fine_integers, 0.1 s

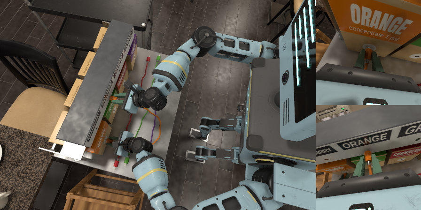R 681 62 1017, 81 0 -59, -1 -100 0, 20. L 679 232 855, 79 1 -61, 1 -100 -1, 20. Base. Camera 498 291 1717, 0 -34 -94, -97 -24 9
68091,6241,101735,-28013,117,-14198,2018,67950,23216,85455,-28122,-146,-13736,2033,0,0,0

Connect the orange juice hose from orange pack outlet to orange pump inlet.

69073,6234,101731,-27960,97,-14247,0,69020,23174,85348,-28096,-171,-13863,37,-35,-3,4
